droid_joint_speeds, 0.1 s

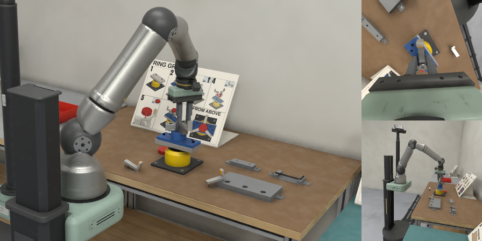R joints 42 32 52 103 -29 59 -40, 536 -26 1030, 0 0 -100, -88 48 0, 24. Torso joints 552. Base. Camera -1106 -1050 1691, 80 50 -32, 55 -84 4

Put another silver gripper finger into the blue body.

[0.11, -0.24, 0.15, -0.24, 0.26, 0.39, -0.20, 0.78, 0.000, 0.000, 0.000, 0.00]
